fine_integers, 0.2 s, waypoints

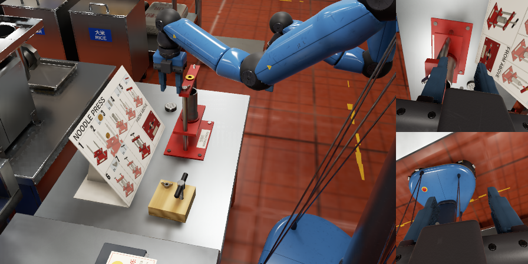R 350 -214 946, 0 0 -100, 0 -100 0, 74. L 620 55 1008, 0 0 -100, 99 16 0, 42. Base. Camera 111 1001 1698, 31 -71 -63, -91 -41 1
34987,-21431,94593,31388,54,-39,7444,62015,5524,100828,-20310,-23915,-12,4202,0,0,0

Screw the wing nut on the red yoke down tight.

35044,-21473,94554,31393,56,-53,7444,63208,2858,100886,-20024,-24166,5,4172,14,4,4
